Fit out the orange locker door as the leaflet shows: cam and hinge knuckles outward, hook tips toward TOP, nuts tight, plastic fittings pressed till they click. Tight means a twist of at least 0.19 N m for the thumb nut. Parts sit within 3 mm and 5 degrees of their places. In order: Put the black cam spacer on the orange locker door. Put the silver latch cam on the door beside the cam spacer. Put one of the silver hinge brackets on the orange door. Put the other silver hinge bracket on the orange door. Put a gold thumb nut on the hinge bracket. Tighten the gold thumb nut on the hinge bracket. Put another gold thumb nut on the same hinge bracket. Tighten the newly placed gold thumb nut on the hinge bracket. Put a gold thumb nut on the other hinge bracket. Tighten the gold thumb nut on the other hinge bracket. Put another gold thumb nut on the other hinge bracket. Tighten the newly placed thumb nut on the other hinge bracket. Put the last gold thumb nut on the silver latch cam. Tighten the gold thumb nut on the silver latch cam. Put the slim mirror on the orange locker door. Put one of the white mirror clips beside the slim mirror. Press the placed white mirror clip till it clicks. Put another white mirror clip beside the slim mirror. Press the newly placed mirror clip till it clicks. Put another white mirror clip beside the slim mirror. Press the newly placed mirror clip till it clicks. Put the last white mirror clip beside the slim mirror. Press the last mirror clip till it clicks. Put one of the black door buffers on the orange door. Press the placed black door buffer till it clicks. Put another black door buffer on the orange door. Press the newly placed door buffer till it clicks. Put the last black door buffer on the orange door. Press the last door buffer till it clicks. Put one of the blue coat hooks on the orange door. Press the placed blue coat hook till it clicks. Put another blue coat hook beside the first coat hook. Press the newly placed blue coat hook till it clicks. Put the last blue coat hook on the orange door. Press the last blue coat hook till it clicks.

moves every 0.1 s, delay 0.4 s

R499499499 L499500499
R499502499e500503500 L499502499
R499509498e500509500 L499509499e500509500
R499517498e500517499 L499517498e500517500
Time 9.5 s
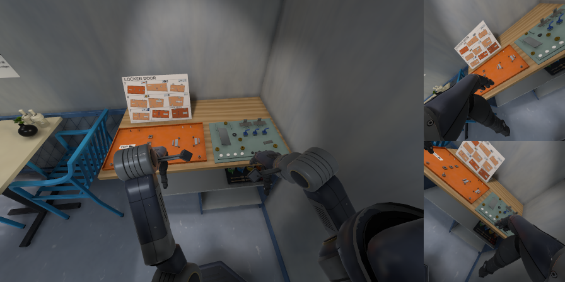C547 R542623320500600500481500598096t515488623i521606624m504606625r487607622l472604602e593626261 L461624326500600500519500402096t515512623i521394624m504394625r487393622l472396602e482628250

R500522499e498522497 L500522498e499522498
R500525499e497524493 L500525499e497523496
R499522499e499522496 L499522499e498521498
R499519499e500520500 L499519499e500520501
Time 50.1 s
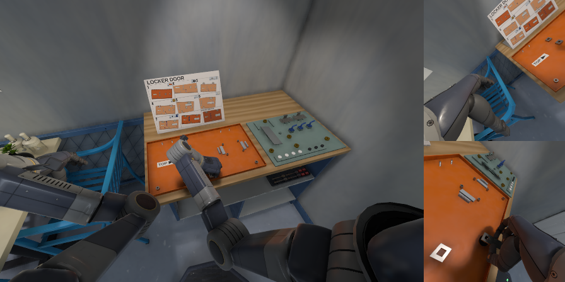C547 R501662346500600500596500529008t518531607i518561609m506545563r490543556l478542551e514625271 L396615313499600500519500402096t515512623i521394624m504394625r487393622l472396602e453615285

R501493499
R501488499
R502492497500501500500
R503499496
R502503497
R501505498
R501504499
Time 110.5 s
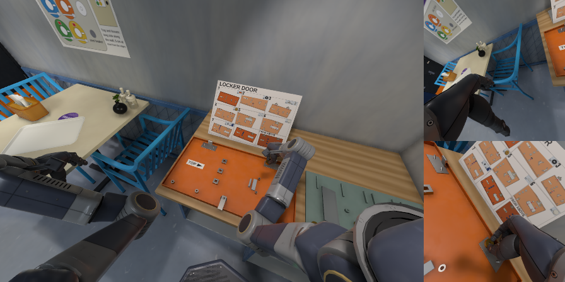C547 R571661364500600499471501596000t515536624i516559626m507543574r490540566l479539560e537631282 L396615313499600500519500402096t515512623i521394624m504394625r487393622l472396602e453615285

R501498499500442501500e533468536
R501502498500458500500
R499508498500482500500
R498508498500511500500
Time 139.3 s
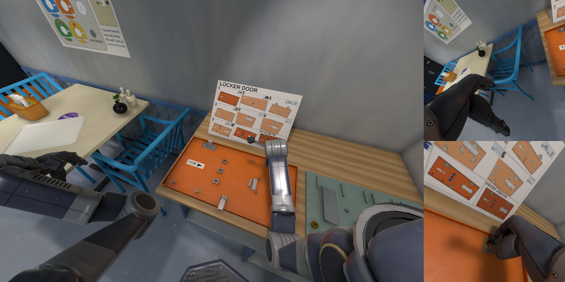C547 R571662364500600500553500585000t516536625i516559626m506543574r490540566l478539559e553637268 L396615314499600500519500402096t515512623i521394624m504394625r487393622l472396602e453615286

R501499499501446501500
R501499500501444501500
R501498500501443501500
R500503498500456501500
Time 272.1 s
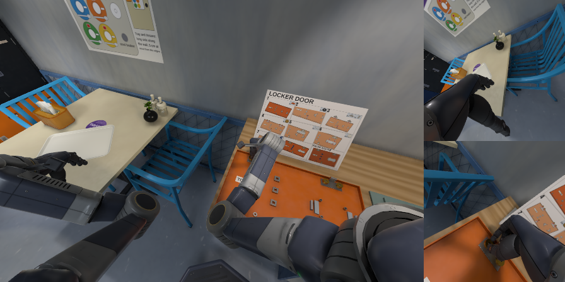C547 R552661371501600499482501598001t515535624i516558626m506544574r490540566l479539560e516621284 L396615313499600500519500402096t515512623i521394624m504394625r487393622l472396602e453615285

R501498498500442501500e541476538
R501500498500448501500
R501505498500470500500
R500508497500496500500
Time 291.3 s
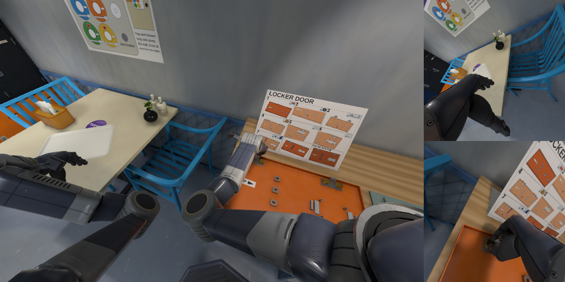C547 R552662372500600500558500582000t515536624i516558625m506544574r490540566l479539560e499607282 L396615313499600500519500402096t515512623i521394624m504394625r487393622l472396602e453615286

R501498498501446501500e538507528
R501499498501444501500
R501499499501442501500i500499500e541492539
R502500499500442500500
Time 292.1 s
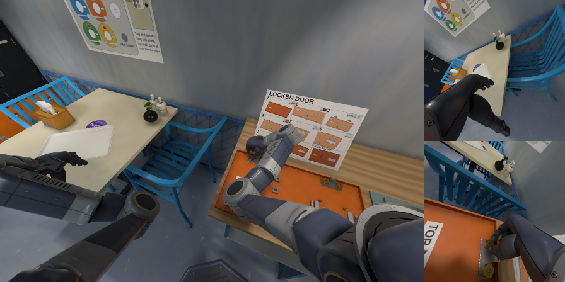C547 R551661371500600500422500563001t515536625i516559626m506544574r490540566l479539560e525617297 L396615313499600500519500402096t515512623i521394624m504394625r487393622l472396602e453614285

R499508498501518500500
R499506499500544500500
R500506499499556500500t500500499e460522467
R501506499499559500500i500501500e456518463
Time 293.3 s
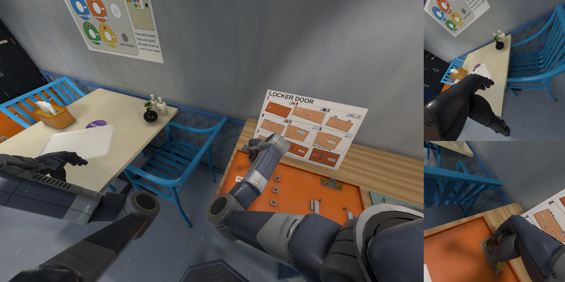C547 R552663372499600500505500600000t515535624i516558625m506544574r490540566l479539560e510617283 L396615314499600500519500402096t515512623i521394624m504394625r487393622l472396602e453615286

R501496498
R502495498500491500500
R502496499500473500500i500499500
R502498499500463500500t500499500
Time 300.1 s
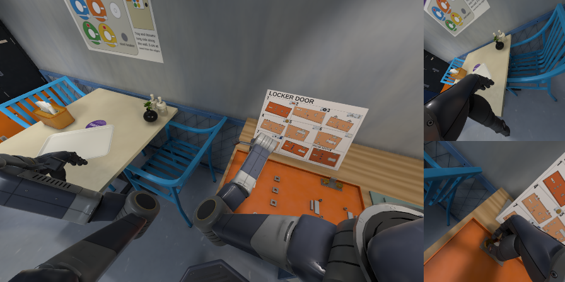C547 R552661371500600499516501599004t515535624i515565627m506544574r490540566l479539560e505614281 L396615313499600500519500402096t515512623i521394624m504394625r487393622l472396602e453614285

R501500499501446501500
R502507497501465501500e526492521
R501514496
R500516495
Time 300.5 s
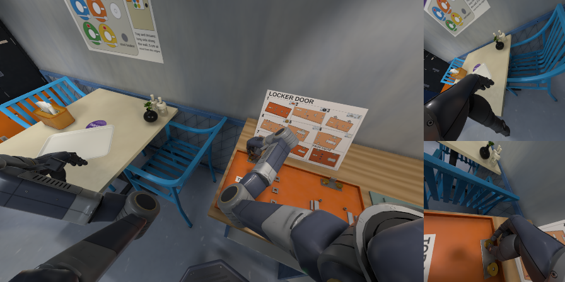C547 R551662371501600499430501571001t515535624i516559626m506544574r490540566l479539560e525617297 L396615313499600500519500402096t515512623i521394624m504394625r487393622l472396602e453615285

R501518495498503499500t500501500
R501519495497522500500
R501519495497544500500e468516467
R501519495497555500500e461515459
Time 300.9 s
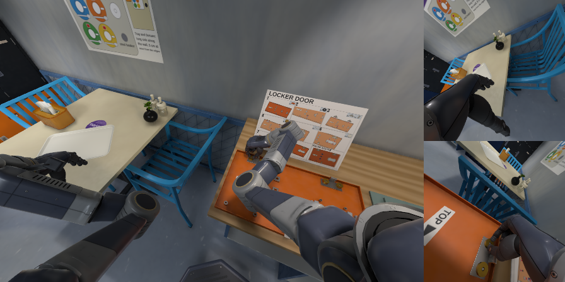C547 R552663372499600502411498546001t515535624i516557625m506544574r490540566l479539560e532615303 L396615313499600500519500402096t515512623i521394624m504394625r487393622l472396602e453615286

R501519495497558500500i500502501e461510458
R502519495497556500500t503502500e463502462
R502519495498554500500e464492472
R502519495498549500500e467484482
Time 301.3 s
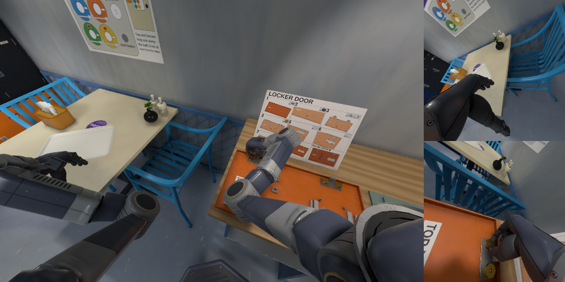C547 R552663373500600502439498579001t513535624i516557625m506544574r490540566l479539560e525618297 L396615314499600500519500402096t515512623i521394624m504394625r487393622l472396602e453615286

R501519495497543501500t503502500i499502501e473479493
R501519495497539501500t504502501i499502501
R501519495498527501500
R502519495498512500500
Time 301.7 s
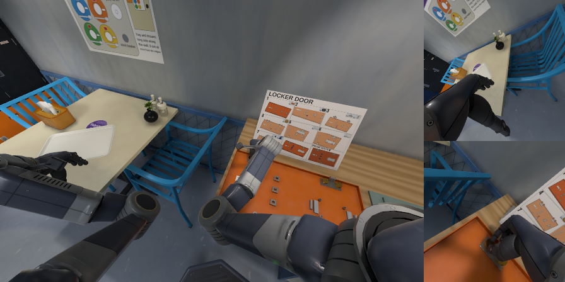C547 R552663373500600502517498598001t513535624i516558625m506544574r490540566l479539560e509616284 L396615314500600500519500402096t515512623i521394624m504394625r487393622l472396602e454615287

R502519495t507501500
Rt508501500i499502501
Rt509500500
R502510496i499503501
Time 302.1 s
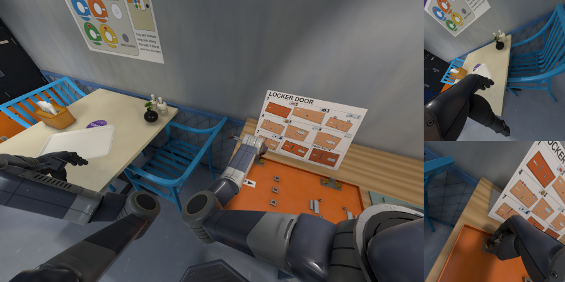C547 R552663373501600503560497580000t511536625i516558626m506544574r490540566l479539560e499607283 L396615314500600500519500402096t515512623i521394624m504394625r487393622l472396602e454615287

R502499498t510500500
R503495499498490501500e506507500
R503495498500473501500t502500500e515519497
R502496497501462500500t496500500i500499499
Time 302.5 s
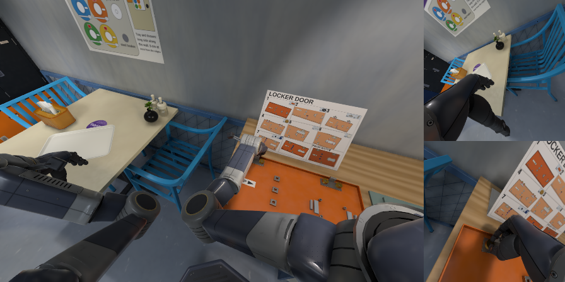C547 R552663372501600502560498580000t516537624i516558626m506544574r490540566l479539560e499607283 L396615314500600500519500402096t515512623i521394624m504394625r487393622l472396602e454615286

R501498498501456500500t494499500
R501499499500452500500i500499499e533516518
R501500500500449501500
R501501500501450501500t499500500e536503530
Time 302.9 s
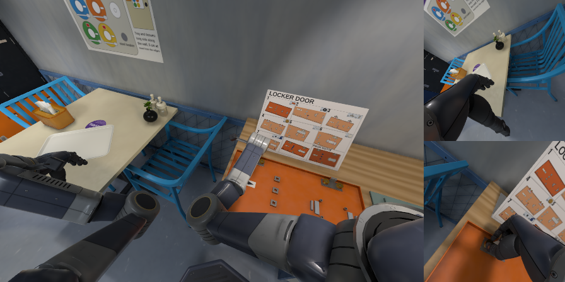C547 R552662371500600499536501593001t521536624i515560626m506544574r490540566l479539560e501610281 L396615313499600500519500402096t515512623i521394624m504394625r487393622l472396602e453614285

R502508498501467501500
R501515496501488501500
R500515495500498500500
R500518495499502500500
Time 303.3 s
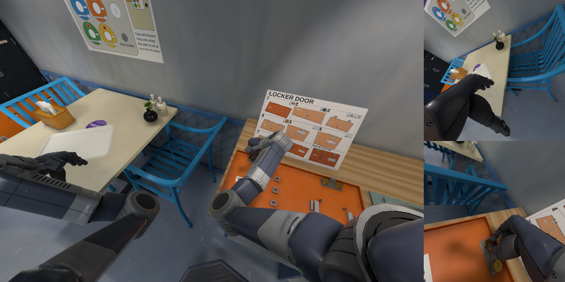C547 R552662371500600499464501593001t516535624i516558625m506544574r490540566l479539560e515618288 L396615313499600500519500402096t515512623i521394624m504394625r487393622l472396602e453615285

R500519496498515500500
R500519496497531500500e479504478
R501519496497539500500i500500501e473500475
R502518496497540500500e473496477
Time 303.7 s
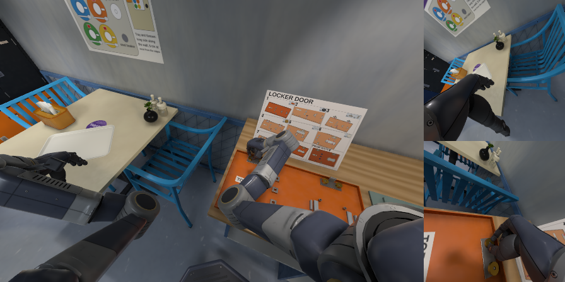C547 R552663372500600502447498584000t515536624i516559625m506544574r490540566l479539560e521619293 L396615314499600500519500402096t515512623i521394624m504394625r487393622l472396602e453615286

R503518495497541501500t506499501e473490483
R504518494497541501500t508499501i499501501e473484489
R504518494497540500500t510498502e476479495
R504518494497539500500t511498502i498502501
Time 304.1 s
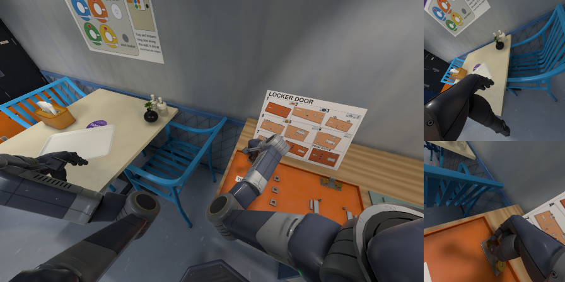C547 R552663373500600502496498600000t509536623i517557625m506544574r490540566l479539560e511617285 L396615314500600500519500402096t515512623i521394624m504394625r487393622l472396602e454615287

R503518493497527500500t513499502
Rt514499501
Rt515499501i498504501
R504519493497502501500t515498501
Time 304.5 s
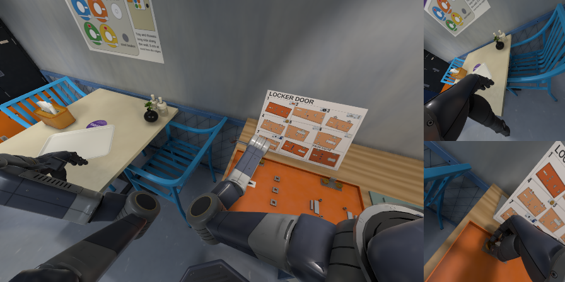C547 R552663373500600503546498589000t507536624i517556625m506544574r490540566l479539560e502610283 L396615314500600500519500402096t515512623i521394624m504394625r487393622l472396602e454615286

R504517493t516497501i497506501
R504502495t516488501i496516501
R503482497t515485500i496518500e494488505
R503464500t502488500i496517500e491481507
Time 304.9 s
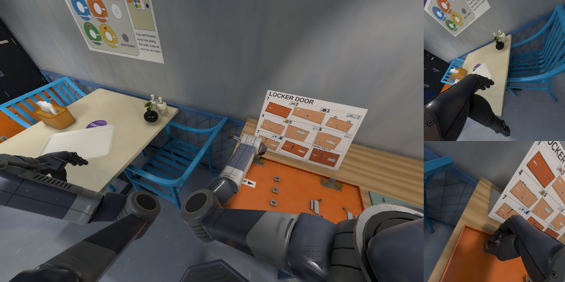C547 R552663373501600503559497580000t511536624i517556625m506544574r490540566l479539560e499606283 L396615314500600500519500402096t515512623i521394624m504394625r487393622l472396602e454615286

R502458499t491498499i500502499e492481507
R512466498t489502500i501496500e498486511
R524477499500500500500i501494500e505490517
R528488500
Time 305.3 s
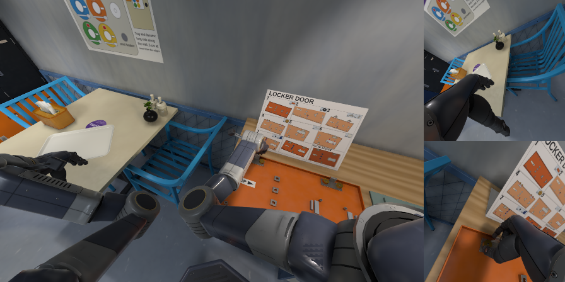C547 R552658371500600500560500580018t527524625i514571626m506544574r490540566l479539560e497603283 L396615313499600500519500402096t515512623i521394624m504394625r487393622l472396602e453615285

R525495500
R518498500t499501500
R511498499
R505499498
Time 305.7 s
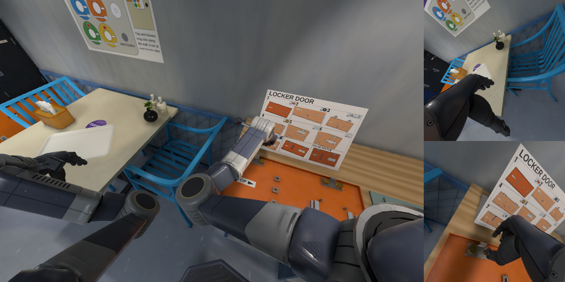C547 R559644371500600500560500580017t516525625i515570626m506544574r490540566l479539560e496597288 L396615313500600500519500402096t515512623i521394624m504394625r487393622l472396602e453614286

hold
hold
hold
R501500499500499500500
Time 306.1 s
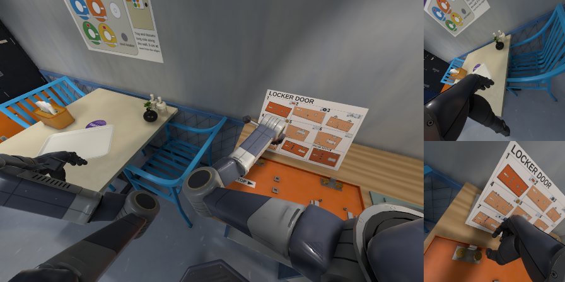C547 R565643371500600500560500580016t515525625i515569626m506544574r490540566l479539560e499596292 L396615313499600500519500402096t515512623i521394624m504394625r487393622l472396602e453614285

hold
B499498495
B497495485
B494492472
B492488459
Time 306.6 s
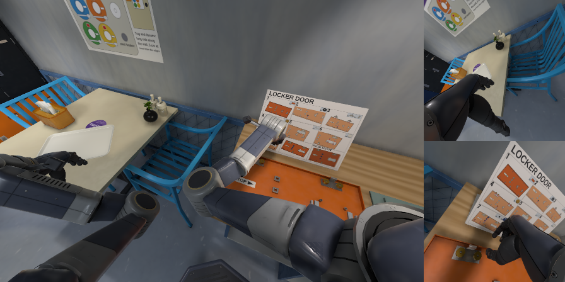C547 R566643371500600500560500580016t515525625i515569626m506544574r490540566l479539560e499597292 L396615313499600500519500402096t515512623i521394624m504394625r487393622l472396602e453614285

R503500499 B490484448
B488482440
B486481434
B485479429
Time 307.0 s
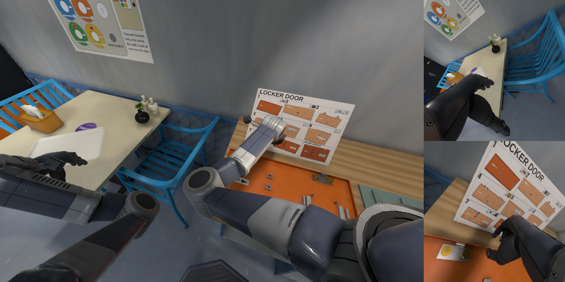C547 R566643371500600500560500580016t515525625i515569626m506544574r490540566l479539560e498597292 L397615313500600500519500402096t515512623i521394624m504394625r487393622l472396602e452614284

B484478426
B484478426
B485479428
B487481433
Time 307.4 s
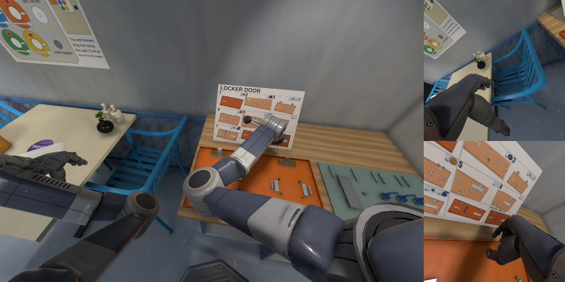C547 R566644371500600500560500580016t515525625i515569626m506544574r490540566l479539560e496597292 L396615313499600500519500402096t515512623i521394624m504394625r487393622l472396602e450614284

B488483440
B489485448
B491487458
B494491469
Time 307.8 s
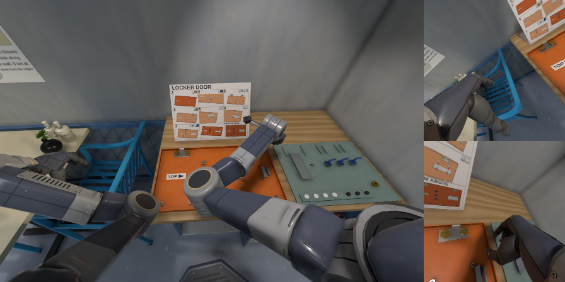C547 R565644371500600500560500580016t515525625i515569626m506544574r490540566l479539560e495597293 L396615313499600500519500402096t515512623i521394624m504394625r487393622l472396602e449614284

B497495482
hold
hold
hold
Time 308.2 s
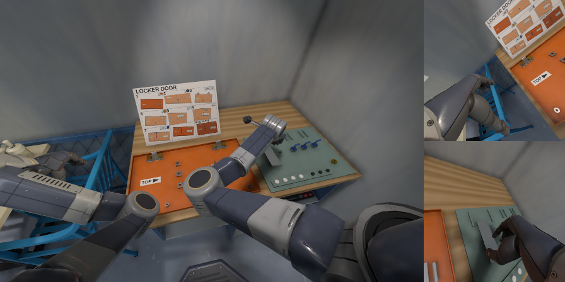C547 R565644372500600500560500580016t515525625i515569626m506544574r490540566l479539560e497597293 L396615313499600500519500402096t515512623i521394624m504394625r487393622l472396602e451615285

hold
hold
hold
hold
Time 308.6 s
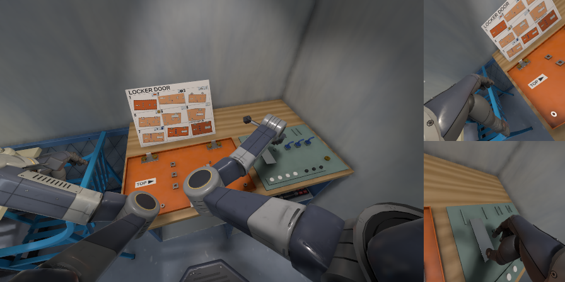C547 R566644372500600500560500580016t515525625i515569626m506544574r490540566l479539560e499597293 L396615313499600500519500402096t515512623i521394624m504394625r487393622l472396602e453615285

hold
R505498499t500499500
R512495499t500497500i500502500
R522492499
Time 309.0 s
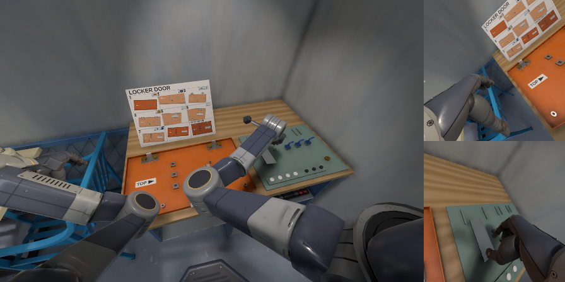C547 R566643371500600500560500580016t515525625i515569626m506544574r490540566l479539560e499597293 L396615313499600500519500402096t515512623i521394624m504394625r487393622l472396602e453615285

R532490498
R544489498e523494526
R554490499e532492532
R562493499500499500500e541493533
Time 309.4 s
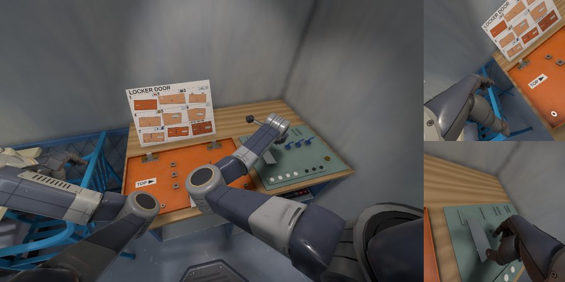C547 R571642371500600500560500580019t515523625i515570626m506544574r490540566l479539560e502596296 L396615313499600500519500402096t515512623i521394624m504394625r487393622l472396602e453615285

R568496498e549494532
R570498498e554495528
R568500497501499500500e557496522
R564506497e556498515
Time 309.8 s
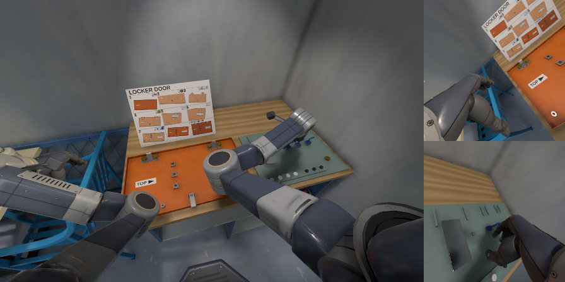C547 R590638371500600499560501580020t515523625i515571626m506544574r490540566l479539560e510594305 L396615313499600500519500402096t515512623i521394624m504394625r487393622l472396602e453614285

R559514498e553499509
R549521499
R539526499
R530527498
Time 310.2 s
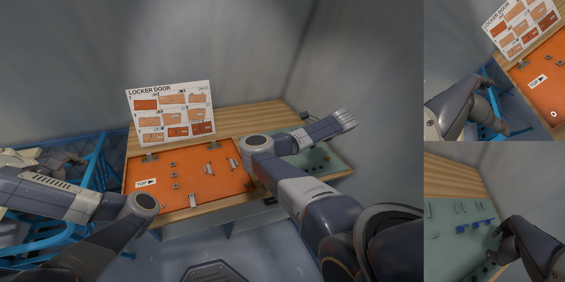C547 R620638370499600499558501581020t515523625i515571626m506544574r490540566l479539560e534592317 L396615313499600500519500402096t515512623i521394624m504394625r487393622l472396602e453615285

R523524499
R514521499
R507518499
R502513499
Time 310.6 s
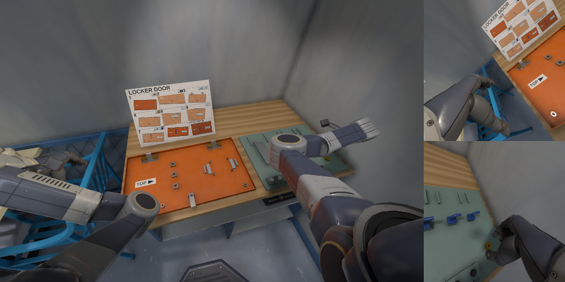C547 R641648370499600499558501581020t515523625i515571626m506544574r490540566l479539560e555592319 L396615313499600500519500402096t515512623i521394624m504394625r487393622l472396602e453614285

R500507499
R499503499
hold
hold
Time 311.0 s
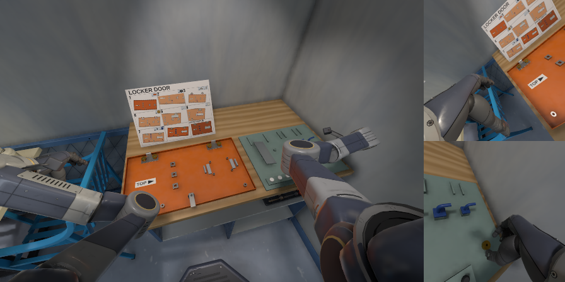C547 R647658370500600500558500581020t515523625i515571626m506544574r490540566l479539560e564596316 L396615313499600500519500402096t515512623i521394624m504394625r487393622l472396602e453615285

hold
hold
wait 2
R499498498
hold
